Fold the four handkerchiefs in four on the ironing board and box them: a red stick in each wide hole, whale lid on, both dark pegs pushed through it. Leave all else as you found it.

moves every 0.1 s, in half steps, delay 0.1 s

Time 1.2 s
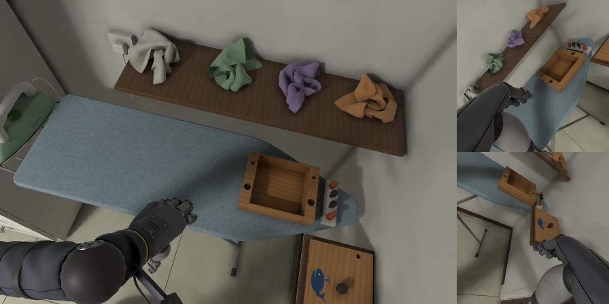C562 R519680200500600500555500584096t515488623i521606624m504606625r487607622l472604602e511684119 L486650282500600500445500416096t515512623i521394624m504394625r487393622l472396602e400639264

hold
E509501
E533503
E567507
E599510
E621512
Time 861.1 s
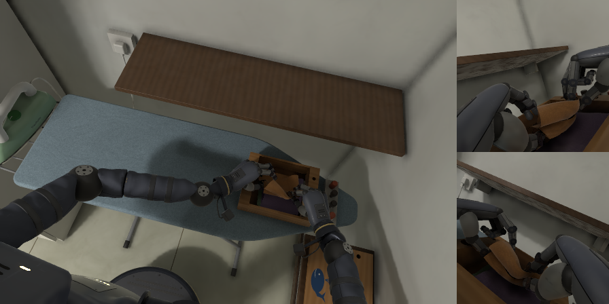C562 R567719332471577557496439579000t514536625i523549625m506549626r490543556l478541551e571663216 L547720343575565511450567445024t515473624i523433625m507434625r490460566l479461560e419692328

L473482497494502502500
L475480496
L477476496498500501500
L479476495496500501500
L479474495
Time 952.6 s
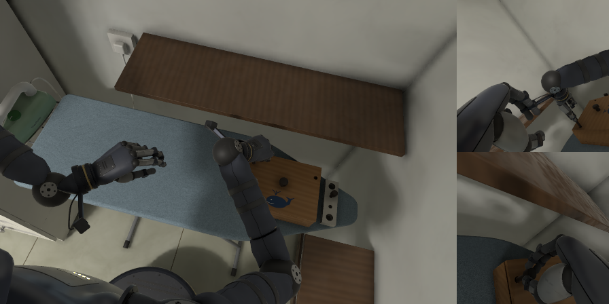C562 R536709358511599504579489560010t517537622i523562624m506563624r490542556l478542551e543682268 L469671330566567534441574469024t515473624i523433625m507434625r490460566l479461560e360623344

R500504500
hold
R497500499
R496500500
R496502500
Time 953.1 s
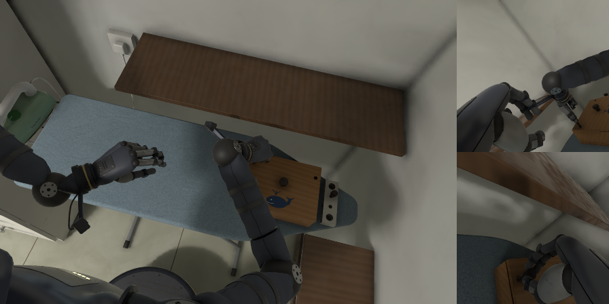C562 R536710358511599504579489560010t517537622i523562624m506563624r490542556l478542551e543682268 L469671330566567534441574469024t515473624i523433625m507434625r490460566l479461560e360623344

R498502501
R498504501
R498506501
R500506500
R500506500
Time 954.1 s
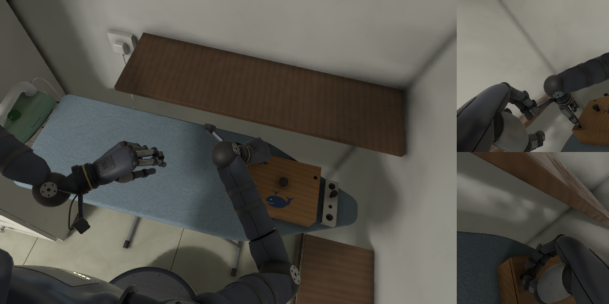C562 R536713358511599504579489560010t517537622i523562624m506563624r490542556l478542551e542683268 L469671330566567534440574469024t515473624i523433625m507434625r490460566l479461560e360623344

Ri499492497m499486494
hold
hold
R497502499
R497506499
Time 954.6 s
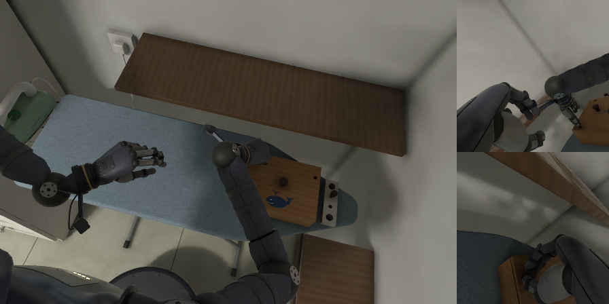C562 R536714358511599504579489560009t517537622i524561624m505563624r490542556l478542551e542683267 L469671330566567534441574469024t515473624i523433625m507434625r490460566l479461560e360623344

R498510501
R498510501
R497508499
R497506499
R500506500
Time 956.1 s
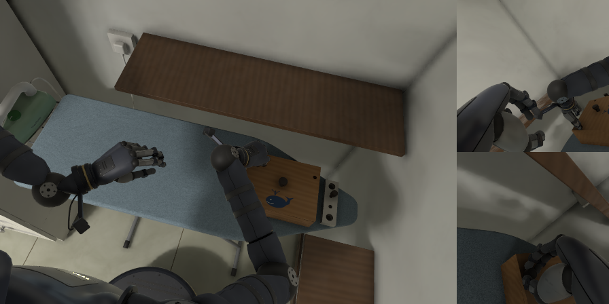C562 R535717358511599505579488560009t517538622i524561624m505563624r490542556l478542551e541684267 L469671330566567534441574469024t515473624i523433625m507434625r490460566l479461560e360623344

Rt499520491i498492498
hold
hold
R499510498
R499516498
R499520498t499519492m500485493
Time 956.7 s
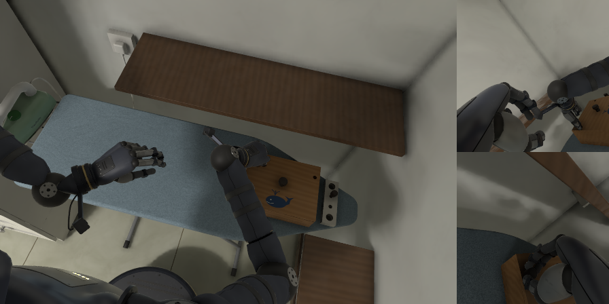C562 R535718358511599505579488560009t517539622i523562625m505563624r490542556l478542551e541684267 L469671330566567534441574469024t515473624i523433625m507434625r490460566l479461560e360623344

R499522498
R499524498
R499526498
R502528499t501518492i498489496m501487495
hold
hold
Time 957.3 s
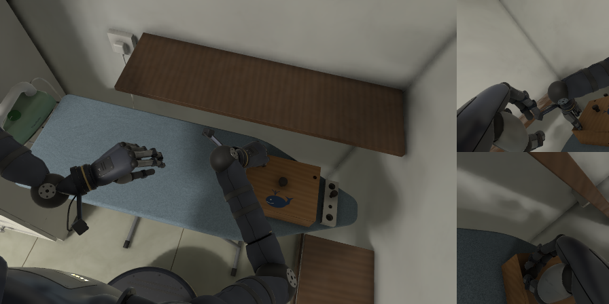C562 R535718358512599506579487560009t517539621i523562625m505564624r490542556l478542551e541684267 L469671329566567534441574469024t515473624i523433625m507434625r490460566l479461560e360623344

R502528499
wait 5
R502530499
hold
hold
R502524499
R502518499
R502512499
R500508500
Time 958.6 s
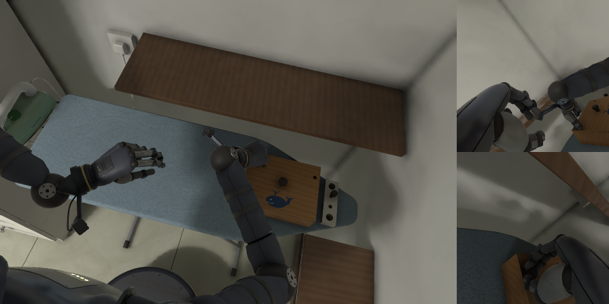C562 R535718358511599505579488560009t517539621i523561624m505564624r490542556l478542551e541684267 L469671329566567534441574469024t515473624i523433625m507434625r490460566l479461560e360623344

R499506498
R499504498
hold
R500502500
hold
hold
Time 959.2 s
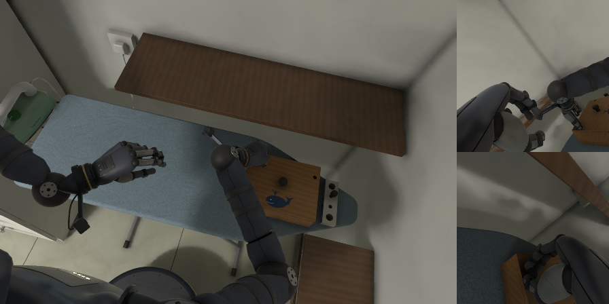C562 R535717358511599504579488560011t517538622i524562625m505565625r490542556l478542551e541684267 L469671330566567534441574469024t515473624i523433625m507434625r490460566l479461560e360623344

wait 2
Rt500509497i499495499m500493498
Rt501500500i500499500m500499500
Rt500499500i500501500m500501500
Rt500497500i500503500m500503500
Rt500497500i500504500m500503500
Rt499488501i500509500m500508500r500499502l500499501
Rt498484502i500508500m501508500r500497503l500500503
Rt498481503m501505500r500498506l500499504
Rt498482502m501500500r500499504
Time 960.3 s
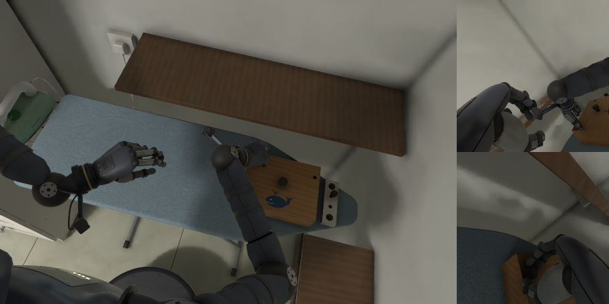C562 R535718358511599504579489560029t516529622i524572625m505574625r490540558l478541553e541684267 L469671330566567534441574469024t515473624i523433625m507434625r490460566l479461560e360623344

Rt498484502r500500503l501498505
Rt500499500r500500502l501498503
Rt500505500r500500502l501499503
Rt501507500r500500502
Rr500500502l500500502
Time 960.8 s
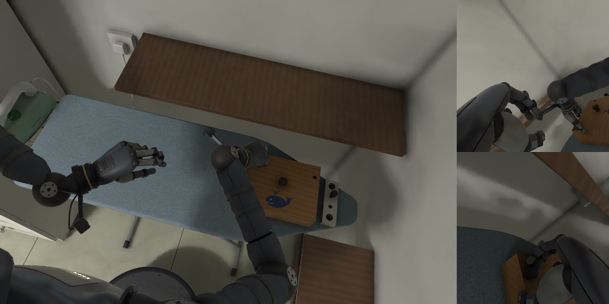C562 R535718358511599504579489560040t515518624i524573625m506573625r490540563l479539558e541684267 L469671330566567534440574469024t515473624i523433625m507434625r490460566l479461560e360623344

Rr500500502l500500501
hold
hold
R500490500
R499480498
R500476500
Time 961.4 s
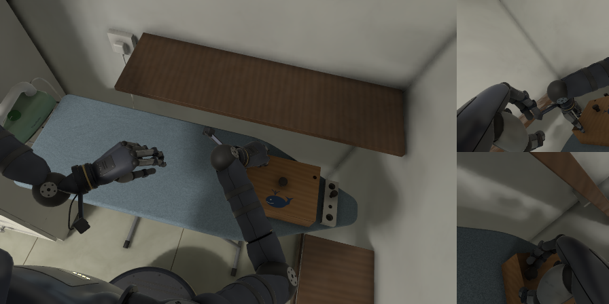C562 R535716358511599504579489560038t515520624i524573625m506573625r490540566l479539560e541684267 L469671330566567534441574469024t515473624i523433625m507434625r490460566l479461560e360623344

R502476499
R500476500
R500478500
R500486500
hold
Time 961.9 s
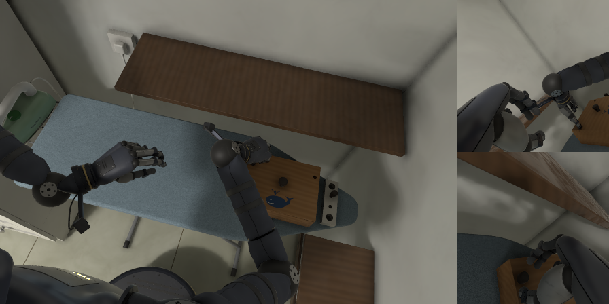C562 R535710358511599504579489560038t515520624i524573625m506573625r490540566l479539560e542682268 L469671330566567534441574469024t515473624i523433625m507434625r490460566l479461560e360623344

hold
hold
R514494493501500502500
R530486484500502504500
R547482478500504504500
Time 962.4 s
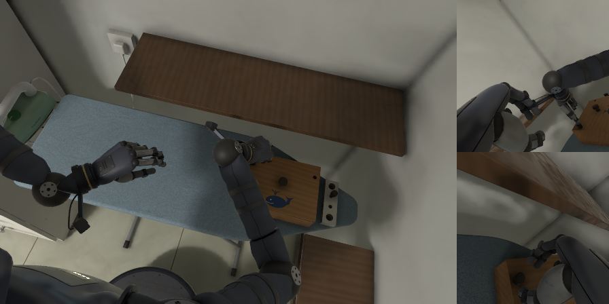C562 R538709357510599504579490560038t515520624i524573625m506573625r490540566l479539560e544682266 L469671330566567534441574469024t515473624i523433625m507434625r490460566l479461560e360623344

R560484473500506504500
R571490472500506504500e538478464
R578496473498506505500
R581498476498506505500
R579500477498506505500
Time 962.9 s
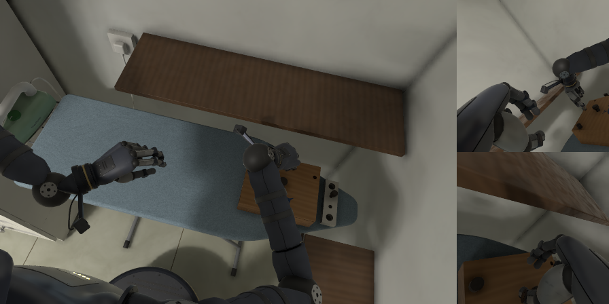C562 R557706350505600503583494555038t515520624i524573625m506573625r490540566l479539560e553676257 L469671330566567534441574469024t515473624i523433625m507434625r490460566l479461560e360623344

R581500476499506503500
R581498478499506503500
R581500478500506504500
R581502478500506504500e523474476
R579504477499506503500e521474477
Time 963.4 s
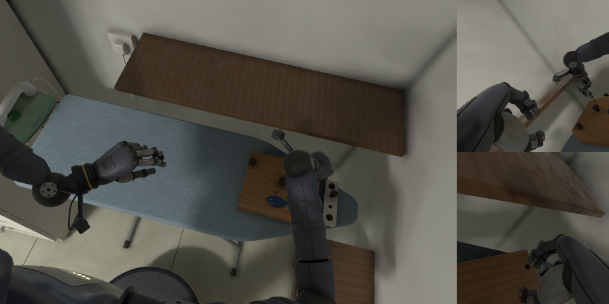C562 R580707344501600501586499551038t515520624i524573625m506573625r490540566l479539560e560670250 L469671330566567534441574469024t515473624i523433625m507434625r490460566l479461560e360623344

R578506475498506501500
R578512473498504501500
R574520475500504500500
R557530481500504500500
R538538488500504500500
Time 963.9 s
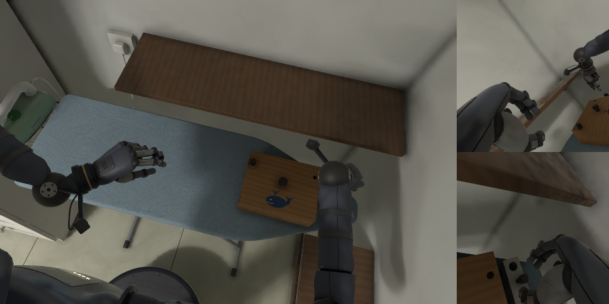C562 R599711337500600500588500547038t515520624i524573625m506573625r490540566l479539560e563666245 L469671330566567534440574469024t515473624i523433625m507434625r490460566l479461560e360623344

R519536495
R507528497
R502516499
hold
hold
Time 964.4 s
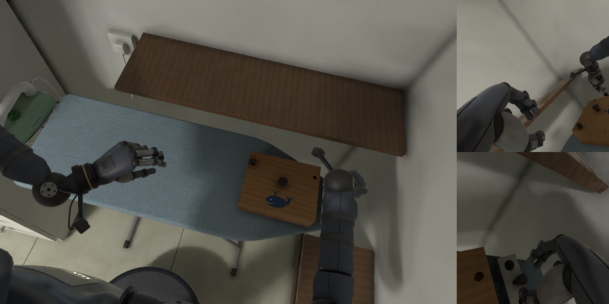C562 R602717336500600500589500546038t515520624i524573625m506573625r490540566l479539560e561668246 L469671330566567534441574469024t515473624i523433625m507434625r490460566l479461560e360623344

hold
R498502501t500503500m500499500
R499506498t501512498i500496500m500495499r500501499l500500498
R499510498t500504499i500499500m500499500r500501500l501500500
R499512498t500499500m500499500r500500501
R500512500t499495501i500500501m500501501l500500501
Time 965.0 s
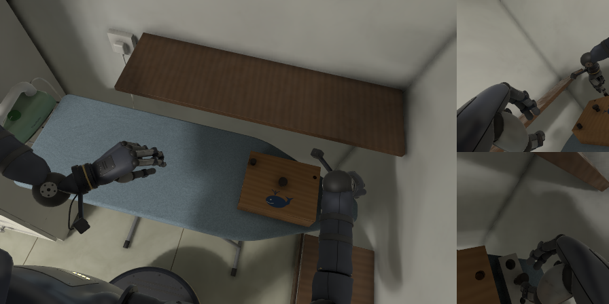C562 R602719336500600500589500546030t516526623i524571625m506571625r490540566l479539559e561669245 L469671330566567534440574469024t515473624i523433625m507434625r490460566l479461560e360623344

R502512499
R502510499
R499510498
R499512498
R499512498
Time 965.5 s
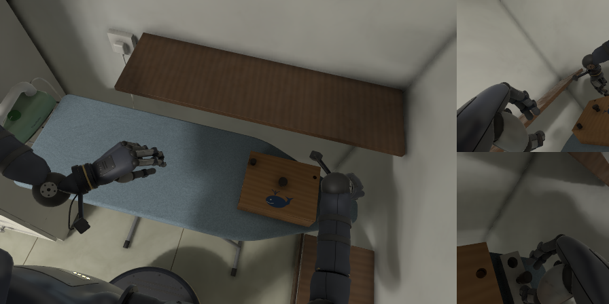C562 R602723336500600500589500546033t515523624i524571626m506571625r490540566l478539560e560670246 L469671330566567534440574469024t515473624i523433625m507434625r490460566l479461560e360623344

R500510500
R500508500
hold
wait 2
Rt500505500i500493499m500495500
hold
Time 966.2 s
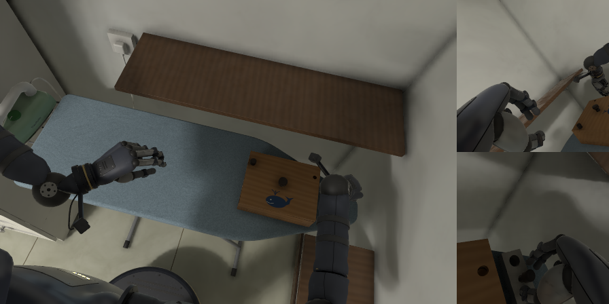C562 R602724336500600500589500546033t515523624i524570626m506571625r490540566l478539560e560670246 L469671330566567534441574469024t515473624i523433625m507434625r490460566l479461560e360623344

Ri500493500m500495500
Rt500504500i500495500m500495500
Rt500504500i500495500m500495500
Ri500494500m500495500
Rt500504500i500495500m500495500
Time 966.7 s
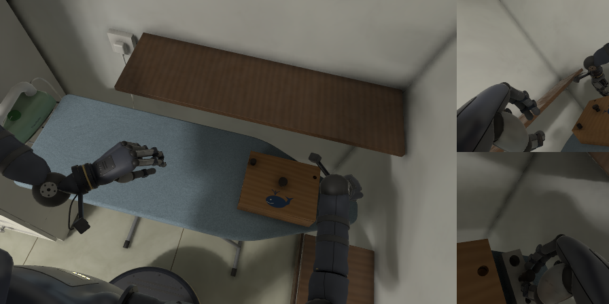C562 R602724336500600500589500546017t515530624i524561625m506563626r490540566l478539560e560670246 L469671330566567534440574469024t515473624i523433625m507434625r490460566l479461560e360623344

Rt500499500i500500499m500495500
Ri500501499m500494500
Rm500494500
Rt501509498i499496499m500497498r500500499
Rt501518495i498491498m500496497r500500497l501500497
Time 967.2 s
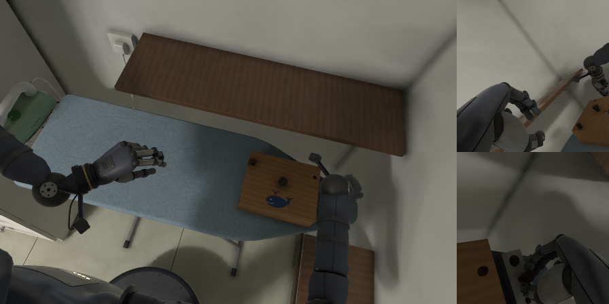C562 R602724336500600500589500546014t515528625i524560625m506555626r490540566l478539560e560670246 L469671330566567534440574469024t515473624i523433625m507434625r490460566l479461560e360623344

Ri499492498m500498497
Rt501517495i498490497m500495497r500500497
Rt502518494i498488496m499493496r500500497l501500497
Rt503518494m499492496r500500497
Rr500500497
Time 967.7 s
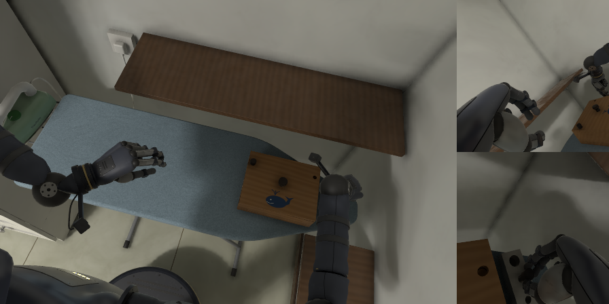C562 R602724336500600500589500546010t514533624i524560626m506556625r490540562l479539556e560670246 L469671330566567534441574469024t515473624i523433625m507434625r490460566l479461560e360623344

Rr500500497l500500498
Ri497487495l500500498
hold
Rt504517494r500501498l500501498
R500496500
R500488500
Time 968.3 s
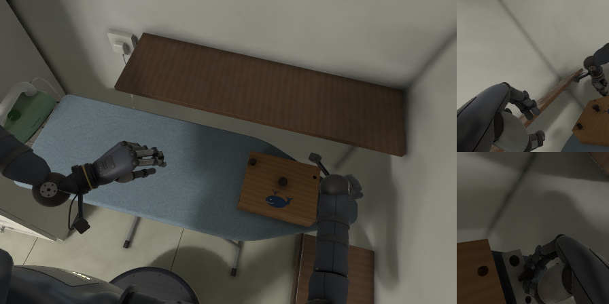C562 R602724336500600500589500546010t514533624i524560626m506556625r490540558l479540552e560670246 L469671330566567534440574469024t515473624i523433625m507434625r490460566l479461560e360623344

R500478500m500494497r499501499l500501499
R499468498498502501500
R500462500
R500458500r500502499l500501500
R498456501
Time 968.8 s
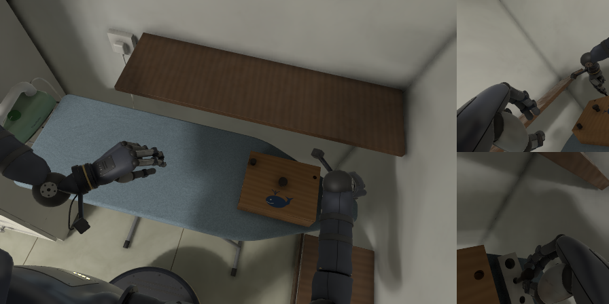C562 R602717336500600499589500545010t514533624i524560626m506556625r490541557l478541551e562668246 L469671330566567534441574469024t515473624i523433625m507434625r490460566l479461560e360623344

R495454504
R492458507500498500500e511482502
R483466513500496500500
R473476519500494500500
R467484525500494500500
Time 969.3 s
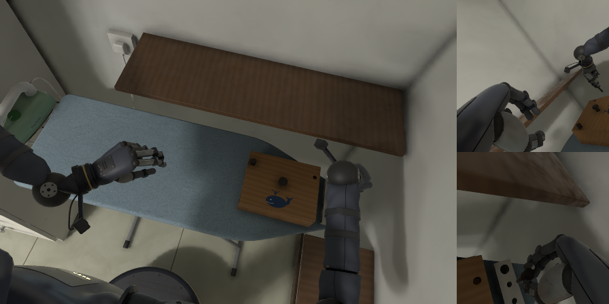C562 R600706338500600500588500547010t514533624i524560626m506556625r490543556l478542551e564665247 L469671330566567534440574469024t515473624i523433625m507434625r490460566l479461560e360623344

R463492527500494500500
R463498527500494500500
R466504523500494500500
R470506522
R475506518500498500500
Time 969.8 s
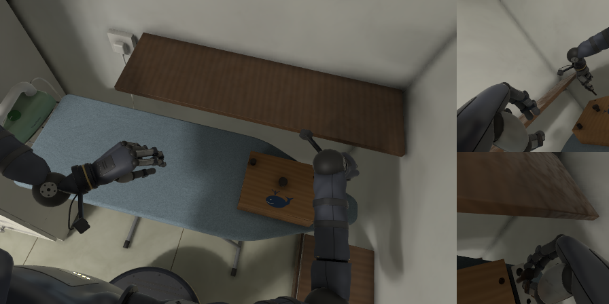C562 R590705345500600499585500552010t514533624i524560626m506556625r490543556l478542551e561667252 L469671330566567534441574469024t515473624i523433625m507434625r490460566l479461560e360623344

R481508513500498500500i497486495
R488506509
hold
hold
hold
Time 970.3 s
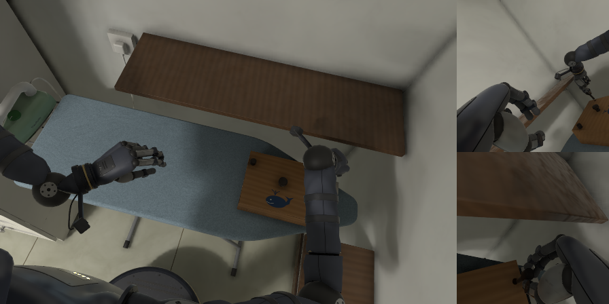C562 R587706347500600499585500553010t514533624i524560626m506556625r490543556l478542551e560669254 L469671330566567534441574469024t515473624i523433625m507434625r490460566l479461560e360623344

R501500497503498503500
R500502496506498504500
R500504496508500504500
R502504495508500505500
R503502497508500505500t504517495i497485494m500495498
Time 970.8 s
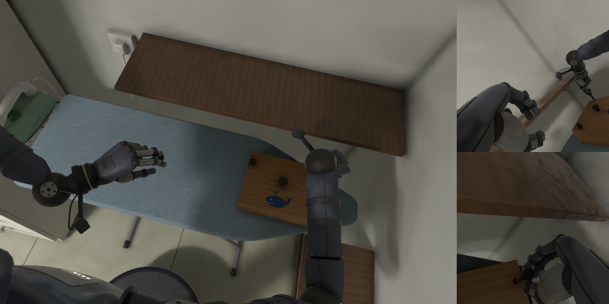C562 R587707347497600504585500553010t514533624i524560626m506556625r490543556l478542551e560669251 L469671330566567534440574469024t515473624i523433625m507434625r490460566l479461560e360623344

R501502497508500504500
R501502497
hold
hold
hold
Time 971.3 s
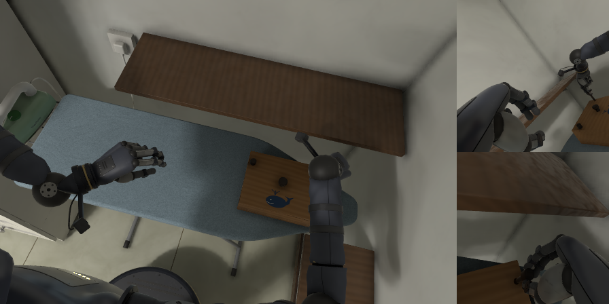C562 R587708346495600508585500553010t515533624i524560626m506555625r490543556l478542551e561669249 L469671330566567534441574469024t515473624i523433625m507434625r490460566l479461560e360623344

R498502501
R498504501
R500506500
R499508498
R499508498
R500506500
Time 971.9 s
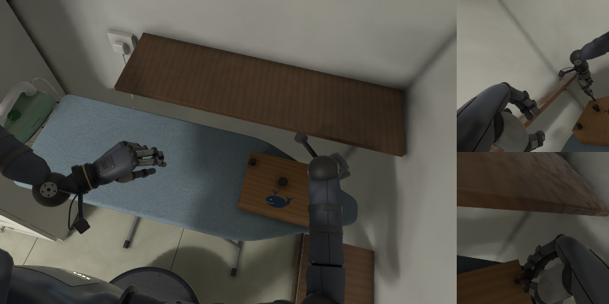C562 R587709346495600508585500553010t515533624i524560626m506555625r490543556l478542551e560670249 L469671330566567534441574469024t515473624i523433625m507434625r490460566l479461560e360623344

R500504500
R500504500
R500504500
R499504498
R499504498
